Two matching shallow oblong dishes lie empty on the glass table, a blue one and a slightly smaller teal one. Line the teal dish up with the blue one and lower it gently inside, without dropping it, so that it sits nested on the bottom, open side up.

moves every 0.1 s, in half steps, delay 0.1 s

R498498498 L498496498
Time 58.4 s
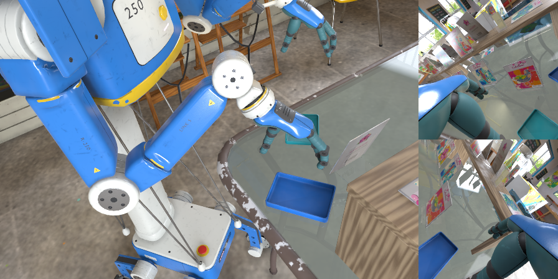C544 R525633372500600500593500464096t515488623i521606624m504606625e435628359 L547625456500600500407500536096t515512623i521394624m504394625e474618516

B496501496
B487505485
B474512470
L490496505 B462518457
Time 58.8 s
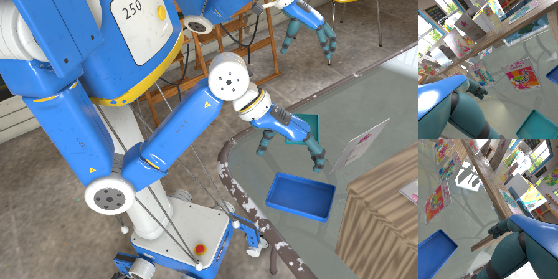C544 R521633371499600500592501461096t515488623i521606624m504606625e432628361 L546625454499600500408499539096t515512623i521394624m504394625e474618517

B453522446
B446525438
B442527433
R502498504 B443527433
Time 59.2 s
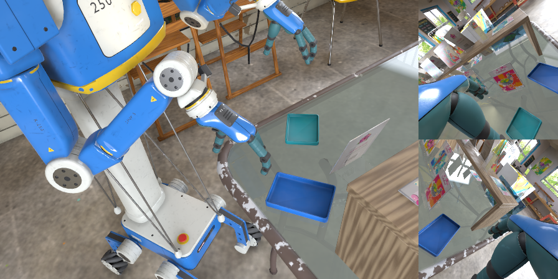C544 R494633375500600500585500447096t515488623i521606624m504606625e408628376 L532625452500600500415500553096t515512623i521394624m504394625e473618525

B448525438
B453522445
B462517456
B474511470
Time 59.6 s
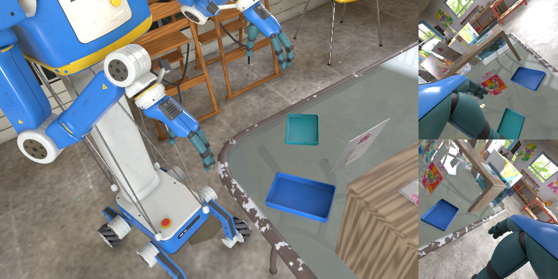C544 R467632383500600500573500432096t515488623i521606624m504606625e379628404 L518625453500600500427500568096t515512623i521394624m504394625e474618535

L500498496 B488505485
hold
hold
hold
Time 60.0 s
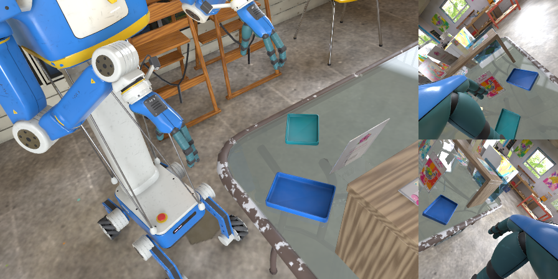C544 R464633384500600500571500430096t515488623i521606624m504606625e375628407 L517625452500600500429500570096t515512623i521394624m504394625e474618536

hold
hold
hold
hold
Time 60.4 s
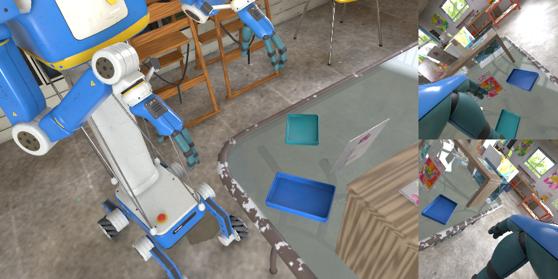C544 R463633384500600500571500430096t515488623i521606624m504606625e375628407 L516625452500600500429500570096t515512623i521394624m504394625e474618536

hold
hold
hold
L509520507498512498500t500491501i500509501m500509500
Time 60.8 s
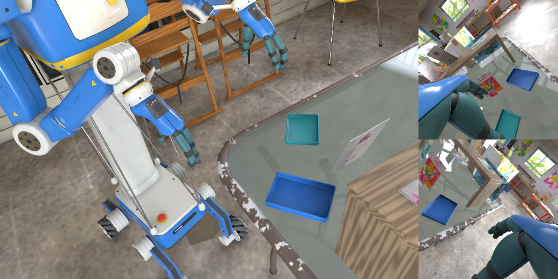C544 R464633384500600500571500430096t515488623i521606624m504606625e376628407 L517625452500600500429500570096t515512623i521394624m504394625e474618536

L525546514496524498500t500489501i500512501m500512500
L538566521494532499500t500486501i500513500m500512500
L542572520494536499500t500488500i500511500m500512500
L542576522494538499500t500488500i500512500m500512500
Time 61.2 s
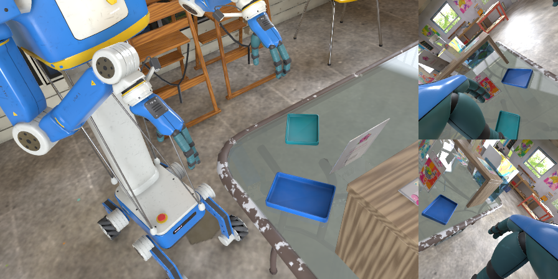C544 R463633384500600500571500430096t515488623i521606624m504606625e376628407 L522635455500600497442502581076t515499625i521409625m504407625e471615543

L542576520494538497500t500488500i500512500m500512500
L542576520492538497500t500488500i500512500m500512500e520480518
L542576520494538499500t500490500i500512500m500512500e527484506
L542574520494538499500t500491500i500510500m500512500e534488495
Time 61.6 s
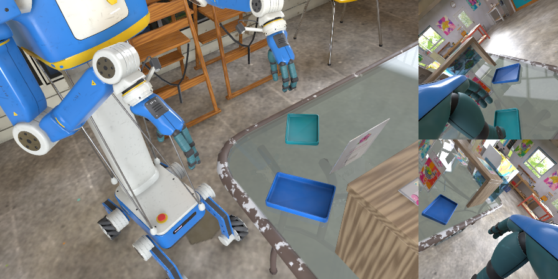C544 R464633384500600500571500430096t515488623i521606624m504606625e376628407 L532652459500600493467507594046t515484625i521424625m504422625e474609549

L544574520494538497500t500492500i500505500m500505500
L542574520494538497500t500497500i500503500m500504500
L542574520494538497500t500497500
L540572520494536497500t500496499i500505499m500503499
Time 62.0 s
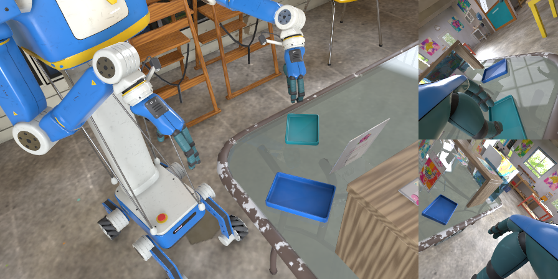C544 R464633384500600500571500430096t515488623i521606624m504606625e375628407 L541668463498599488493511599030t515476625i521432625m504431625e482608546

L538568519494534499500t500499500i500501500m500501500
L531556515496530498500t500499500i500499500
L523542510498524498500
L513522507
